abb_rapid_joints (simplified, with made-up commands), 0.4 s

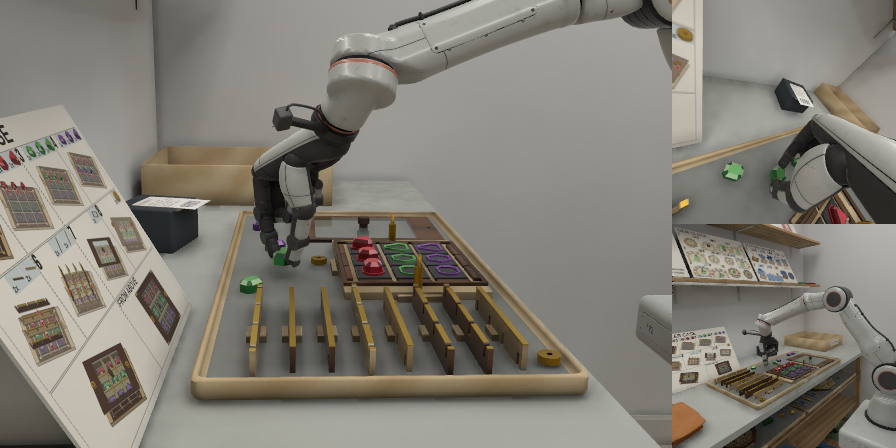R joints -6 30 82 -58 64 63, 765 -39 56, 2 -1 -100, 58 -81 2, 10, tips 21 43 177, 22 88 178, 9 62 97, -14 57 86, -30 57 78. Torso joints 373. Base. Camera 765 954 332, -7 -97 -23, -100 7 2
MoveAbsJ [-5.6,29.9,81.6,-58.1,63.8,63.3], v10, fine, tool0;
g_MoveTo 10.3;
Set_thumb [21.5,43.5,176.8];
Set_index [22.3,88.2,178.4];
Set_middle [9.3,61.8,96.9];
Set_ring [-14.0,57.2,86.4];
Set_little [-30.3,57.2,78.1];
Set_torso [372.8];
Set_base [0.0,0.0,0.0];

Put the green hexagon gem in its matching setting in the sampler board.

MoveAbsJ [-5.6,18.9,93.1,-58.8,65.0,64.9], v200, fine, tool0;
g_MoveTo 0.0;
Set_thumb [21.7,49.4,175.5];
Set_index [22.8,83.6,176.7];
Set_middle [9.3,62.9,94.3];
Set_ring [-14.3,59.1,83.7];
Set_little [-30.2,58.0,76.5];
